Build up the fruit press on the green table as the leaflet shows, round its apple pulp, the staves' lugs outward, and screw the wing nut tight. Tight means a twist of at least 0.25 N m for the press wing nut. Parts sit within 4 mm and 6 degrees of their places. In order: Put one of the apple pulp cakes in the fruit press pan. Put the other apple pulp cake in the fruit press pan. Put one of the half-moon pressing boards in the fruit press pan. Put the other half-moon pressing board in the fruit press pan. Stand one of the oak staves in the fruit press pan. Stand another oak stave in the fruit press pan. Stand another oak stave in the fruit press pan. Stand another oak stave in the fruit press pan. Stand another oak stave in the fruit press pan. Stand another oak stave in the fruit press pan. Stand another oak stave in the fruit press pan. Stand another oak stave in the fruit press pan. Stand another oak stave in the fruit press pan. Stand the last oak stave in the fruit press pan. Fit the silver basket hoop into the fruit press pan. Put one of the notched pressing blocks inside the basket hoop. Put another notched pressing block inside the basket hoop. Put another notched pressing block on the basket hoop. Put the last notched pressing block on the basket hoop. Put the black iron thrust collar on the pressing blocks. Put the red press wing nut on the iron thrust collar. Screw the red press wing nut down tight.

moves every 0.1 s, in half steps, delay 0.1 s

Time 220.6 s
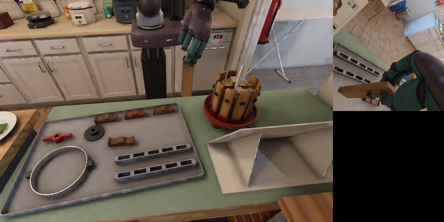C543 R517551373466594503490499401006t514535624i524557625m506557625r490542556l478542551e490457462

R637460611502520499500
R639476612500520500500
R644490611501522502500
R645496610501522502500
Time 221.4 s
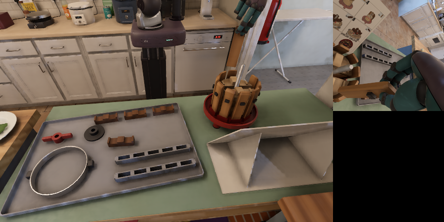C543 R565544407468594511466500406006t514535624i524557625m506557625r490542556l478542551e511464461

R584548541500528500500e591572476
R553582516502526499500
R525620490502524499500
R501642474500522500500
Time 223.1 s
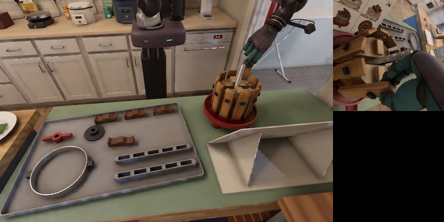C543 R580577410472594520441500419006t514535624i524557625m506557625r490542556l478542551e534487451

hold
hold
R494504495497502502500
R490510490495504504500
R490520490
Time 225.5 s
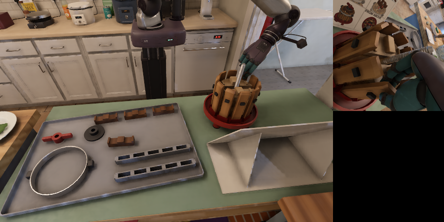C543 R578588408471594518440497420008t514534624i524557625m506557626r490543556l478542551e537492448

Rt500496500i500505500m500505500
Rt501494500i500507500m500507500r500499504l500498503
Rt501496500m500505500l501497505
Rr500499507l500499503
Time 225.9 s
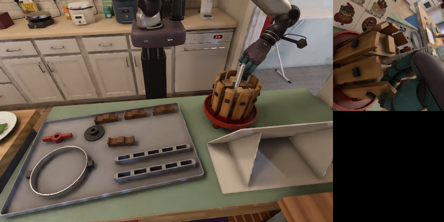C543 R578588408471594518440497420017t514530624i524562625m506563626r490541557l478542552e537492448

R498492501l501498503
R498462501r500500504l501499503
R498424501r500500502l501499503
R494382502r500500502
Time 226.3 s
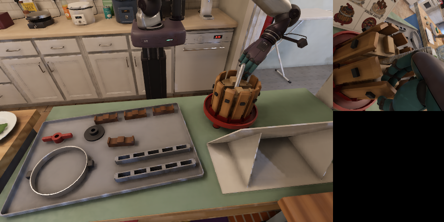C543 R579586408472594518440497420022t515528624i524565625m506565626r490540564l479539557e536490449

R490362503500504500500l500500502
R468376501502512499500
R442408495502522496500e447448501
R399452486503538493500e430448489
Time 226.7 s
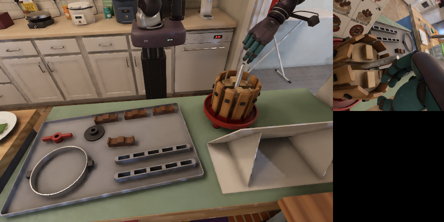C543 R577568408472594518438497422022t515528624i524565625m506565626r490540566l479539559e531482452

R364488479502552489500e418448482
R338520474501564487500e412452480
R327540472499570486500
R323552470498572484500
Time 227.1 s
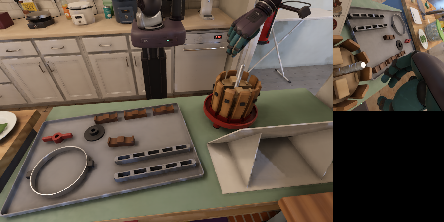C543 R559563405483595525420501440022t515528624i524565625m506565626r490540566l479539559e519473450

R323554467497572485500
R322556465495572486500
R324556464493574487500
R326556460492574486500
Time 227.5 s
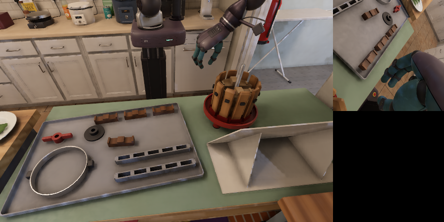C543 R528574399504597526402509481022t515528624i524565625m506565626r490540566l479539559e503468447

R326556457491574487500e432502463
R327558455489572488500e431510456
R327558452489574491500e433518452
R331558449487574492500e435526448
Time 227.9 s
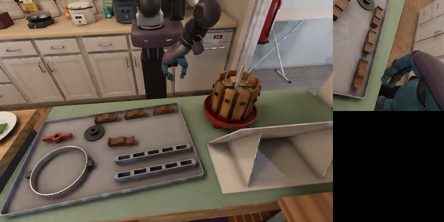C543 R504582392519597517403516517022t515528624i524565625m506565626r490540566l479539559e494468442

R334558447485574493500e433534445
R336558443485574493500
R336558440485574496500
R338558436483574497500
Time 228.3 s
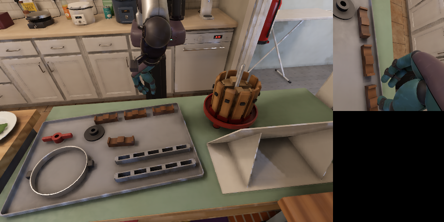C543 R477592383527596500419523554022t515528624i524565625m506565626r490540566l479539559e483473433

R342558434484574499500
R345558432483574500500
R347558431484574502500e416584445
R350558425484574504500e414594449
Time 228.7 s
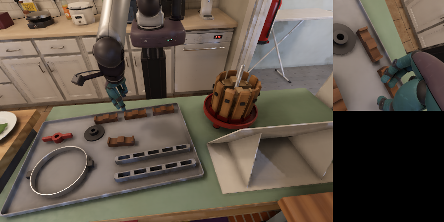C543 R451602372524595481448529581022t515528624i524565625m506565626r490540566l479539559e472484423

R351558423484574504500
R356558419485574506500
R363558419485572506500
R385558430487560507500
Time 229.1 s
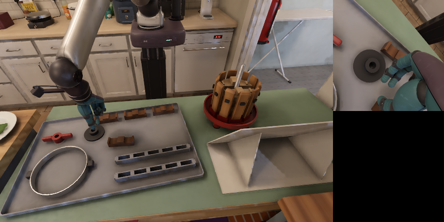C543 R426611358510593466485536592022t515528624i524565625m506565626r490540566l479539559e457500415

R414554446492546506500
R449538467495528504500
hold
hold
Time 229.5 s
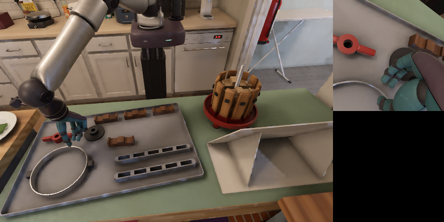C543 R409620348496592461511540591022t515528624i524565625m506565626r490540566l479539559e448520411

hold
R501498502498500501500
hold
hold
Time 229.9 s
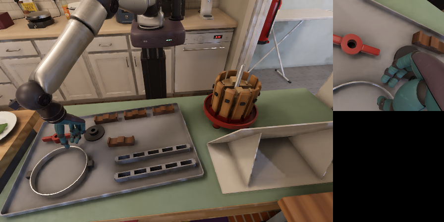C543 R408621347495591460512541591022t515528624i524565625m506565626r490540566l479539559e447522411

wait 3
R504498502
hold
hold
R501498502
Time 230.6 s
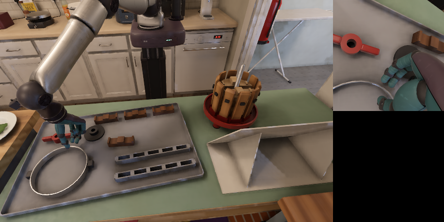C543 R408621347495591460512541591022t515528624i524565625m506565626r490540566l479539559e448521411

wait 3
R500514503500498500500t500502500i500498500m500498500
R498530504500496500500t501511498i499494499m500494498r500500498l500501499
R498542504t500504499i500498499m500498499r501500500l500501500
R498544504t501512496i499494498m500494497r500500498l500501499
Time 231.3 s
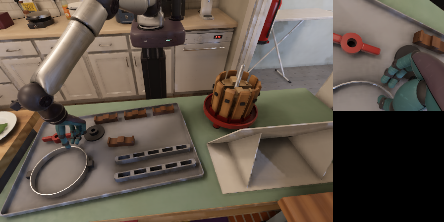C543 R408624347495591460511541591013t515534623i523562625m506562624r490540565l478539559e447524411

R501532504t500500501i500499500m500499500r500500501l501500501
Rt501509498i499495499m500495499r499500499l501500499
Rt502516493i499492497m500492497r500500497l500500497
Rt499494502i501503502m500503502r500500501l500500501
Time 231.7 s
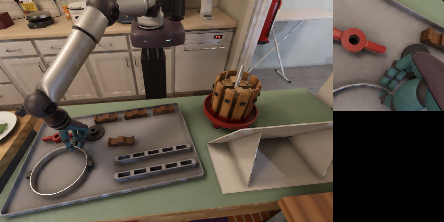C543 R407629348495591460511540591006t516538623i523559624m506559624r490540565l479539559e447527410

Rt499489503l500500502
Rt498487504i501506502m500506503r500500502l500500502
Rt499496501i501504501m500497501r500500501
Rt500501500
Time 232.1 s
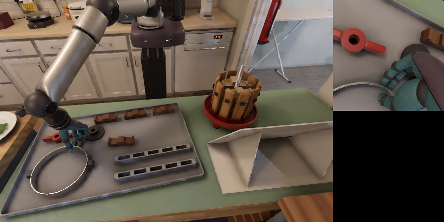C543 R408629348495591460511541591013t515531625i523559625m506560625r490540566l479539559e447527410

Rm500495500
hold
Rt501509498i500499500m500496498r500500499l500500499
Rr500501498l501500498
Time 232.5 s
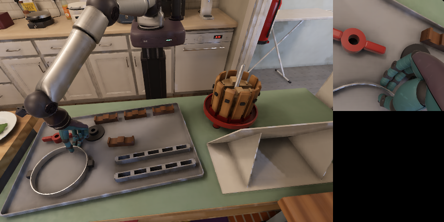C543 R408629348495591460511541591010t515532624i524559625m506557626r490540566l478539559e447527410

Ri500498500m500497498r500500497
R500500500t500503499m500497499r500501498l500500498
Rt500504499i500499500m500496499r500500498
Rt500505498i500499499m500496498r500501498l500500498
R501482502t500507498i499498499m500495498
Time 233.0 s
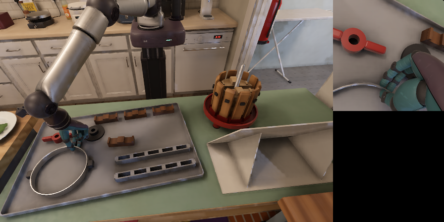C543 R408629348495591460511540591001t516539623i523556624m506555625r490541563l478539557e447527410

R504450502500498500500t500508497i499497499m500494497r500501498l500501498
R521422505498488501500t501509497
R545410512497474500500t501510497m499493497r500500498
R580410519497456500500t501512496m499492497l501500499
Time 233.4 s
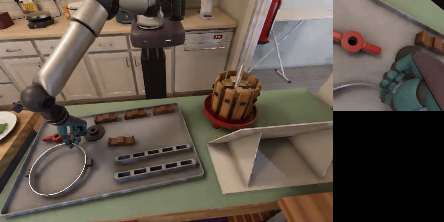C543 R410620348498591459505541591003t516537624i523555624m507556625r490542560l478540554e450518411

R612412523497436500500t500515494i500497499m499492496
R639410526497422500500t499518493i500495498r499501499l500500499e577370536
R651410529497414500500t497519492i499492497m500495497r499501498e578374547
R655410531497412500500t500512495i499493498m500496498l500501499e573386553
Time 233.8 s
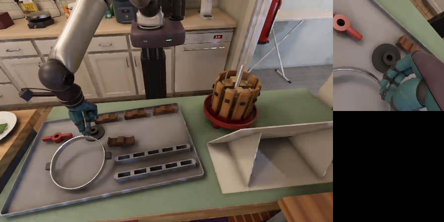C543 R431605351514591460470542586000t517546621i523555624m506550622r490542559l478540553e462496416

R654414529499410498500m500495498l500501499e569400559
R655414527499410498500t498494504i500500502m500500503r500498508l501498507e563412560
R655414527499410498500t498495503i500498501e556420561
R656412525499412498500t498498502i500496500e550428563
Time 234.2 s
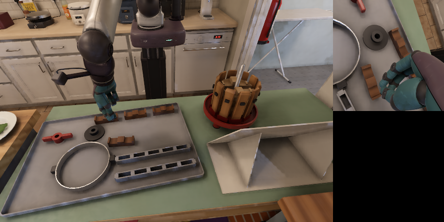C543 R454593355531590469436543564000t517543623i524555625m506550624r490540562l479539557e470484424

R656412525499412498500t499503499i500497499m500499499l500500501e543438560
R634426522499424498500t500511496i499494498m500495497r500500497l500500498e533454550
R585452515500452500500t499503499i499498499m500499499l501500497e519474530
Rm500499500
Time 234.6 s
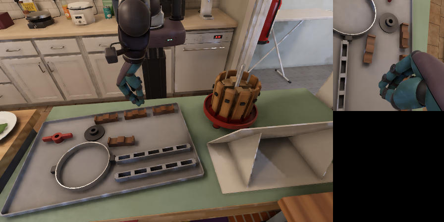C543 R479580359542590486415544528000t517544623i524553625m506549624r490540564l479539558e478473434

R511492505502492499500r500500497l501501498
Rr500501498l500501498
hold
Rr500501499l500501499
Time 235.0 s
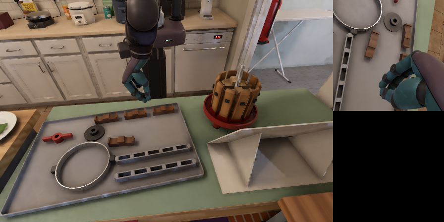C543 R482578359543590489413544523000t517543624i523553625m506549625r490541561l479540556e479471435

hold
R480510500500506500500t499500500i500500499m500501500r500500501
R453526497500516500500t499495500i500504500m500506500r500500502l500500502
R417546491501528502500t499490500i500508500m500511500r500499505
R389564486501536502500t499490501m500511501
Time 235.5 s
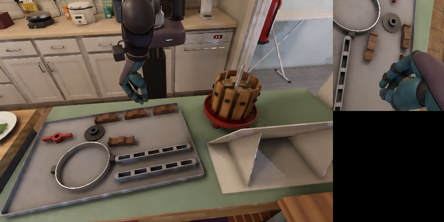C543 R478581359542590487414544527000t516540624i523555625m506553625r490541562l478540556e478472435

R370574483500542503500l500500502
R362580483500546503500r500500501
R361582484500546503500
R360582483500546503500l500499501e440574447
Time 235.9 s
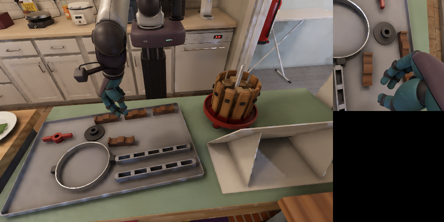C543 R454595355536590477424543549014t515532625i524561625m506562625r490540566l478540558e471482425

R360582483500548503500
R360582483501548502500
R361582484501548502500l501500501
R363580485501546502500
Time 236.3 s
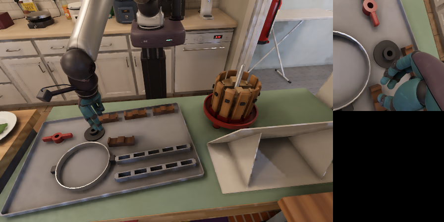C543 R434606352529591470438542566014t515532625i524561625m506562625r490540566l478539559e463492419

R383576488501540502500
R409568489500530503500
R442548495498520501500
R472526498
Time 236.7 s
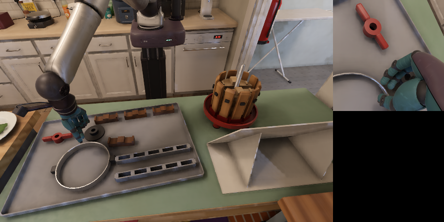C543 R414620350521591465454541579014t515532625i524561625m506562625r490540566l479539560e451511413

hold
hold
hold
R501516502
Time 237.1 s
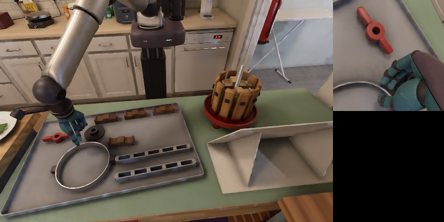C543 R412621350520591464455541579014t515532625i524561625m506562625r490540566l479539560e450513412

R502530503
R502542503
R503542500
R501532502
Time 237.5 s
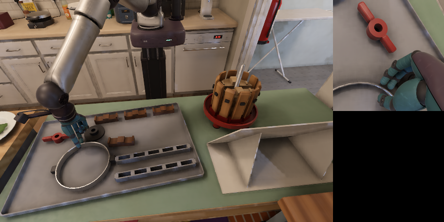C543 R412626350520591464455541579014t515532625i524561625m506562625r490540566l479539560e450515412

hold
hold
Ri500502501
hold
Ri501503501m500502500
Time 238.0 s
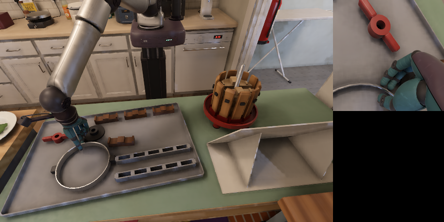C543 R412629350520591464455541579013t515532625i523559625m506561625r490540566l479539560e450518411

Rt500506500i501498501m500496501
hold
Rt500507499i500497500m500496500
Rt500506499i500496500m500494499
Rt499505500m500494500
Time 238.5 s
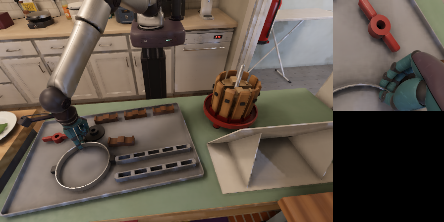C543 R412629350520591464455541579002t515538625i523555625m506556625r490540566l479539560e450518411

Rt500503499i500501500m500499499
Rt501513495i499498499m499496497r500500498l500500498
Rt503522490i498493496m499492494r500500497
R501490502t503523490i498491496m499489494r500500497l501500497
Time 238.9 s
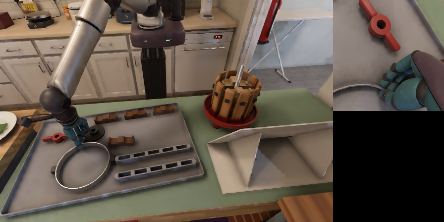C543 R413629349520591465455541579000t515540624i523554625m506555625r490540564l479540558e450518411

R501472502r500500497
R501452502r500500497l501500498
R501436502r500500497l500500498
R500438503m500488494r500500497l500500498e497460512
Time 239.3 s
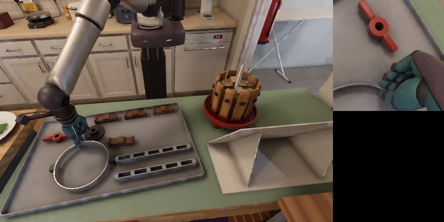C543 R413625349520592465455540580000t515540624i523554624m506556625r490540561l479540556e450516411

R500456503
Rr500501497l500501498
hold
hold
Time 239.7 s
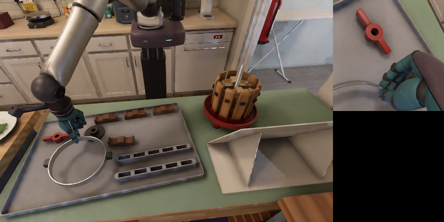C543 R413619350520592465455540580000t516540624i523554624m507556625r490541558l479540553e450511413

Rr500501499l500501498
R502494503
R508484504497496500500
R521472505497490500500t501522491r499501499
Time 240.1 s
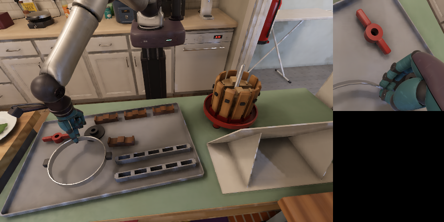C543 R413618350520592465455540580000t516540624i523554624m507556625r490541557l478541551e451510413

R540458508496478498500
R563448509498466497500
R589440515498452497500
R610432517499440498500
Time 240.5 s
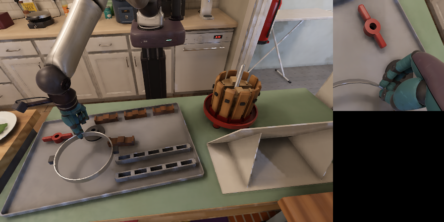C543 R422611351526591468443541571000t516540624i523554624m507556625r490542556l478542551e455501415

R632426519499430498500
R643420520499424498500
R648418521498420497500e553416550
R651416522499418496500e546422553
